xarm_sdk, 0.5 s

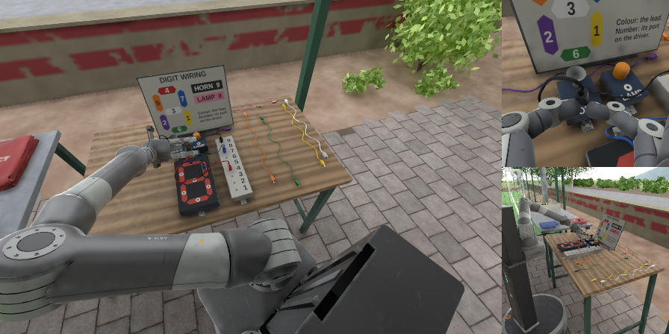R 712 -16 904, 58 -58 -57, -69 -72 3, 6, tips 0 -18 159, 30 123 158, 0 10 159, -30 126 156. Base. Head -40 53. Camera -4 109 1560, 46 -39 -80, -65 -76 0
arm.set_servo_cartesian([711.8, -16.1, 903.6, 176.6, -55.2, -41.1])
arm.set_gripper_position(31)
arm.move_thumb(0.0, -18.4, 159.4)
arm.move_index(30.3, 123.2, 158.3)
arm.move_middle(0.0, 10.5, 159.3)
arm.move_ring(-30.3, 126.2, 155.6)
base.move(0.0, 0.0, 0.0)
head.move(-40.5, 52.9)

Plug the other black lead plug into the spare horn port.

arm.set_servo_cartesian([705.9, -10.2, 907.1, 176.5, -55.2, -41.1])
arm.set_gripper_position(0)
arm.move_thumb(0.0, 4.2, 142.1)
arm.move_index(30.3, 126.5, 155.0)
arm.move_middle(0.0, -22.6, 131.2)
arm.move_ring(-30.3, 126.1, 155.6)
base.move(0.1, 0.0, 0.0)
